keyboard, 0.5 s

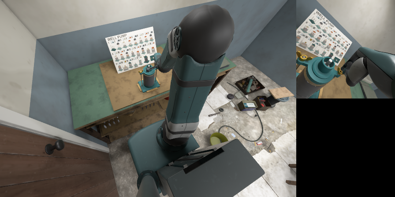R 57 557 605, -2 94 34, -7 -34 94, 0, tips 21 44 80, 17 47 124, 6 44 74. Base. Head -24 60. Camera 797, 0 86 50, 100 0 0

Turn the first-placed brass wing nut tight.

> f11 s1
